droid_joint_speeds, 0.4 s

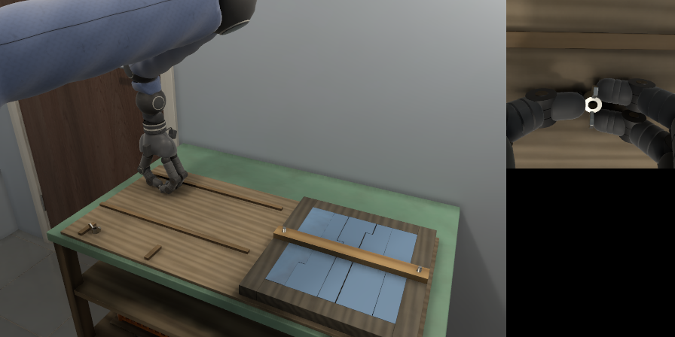R joints 101 7 -119 98 -64 6 -107, 706 89 11, 1 -5 -100, 29 -96 5, 6, tips 0 -16 158, 15 13 160, -15 12 160. Torso joints 636. Base. Camera 133 -842 648, 63 62 -47, 71 -70 1

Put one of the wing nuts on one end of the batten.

[0.20, 0.06, 0.09, 0.11, -0.08, 0.16, 0.04, 1.00, 0.000, 0.000, 0.000, 0.000, -0.003, -0.002, 0.000, -0.003, 0.000, 0.000, 0.000, 0.000, 0.000]
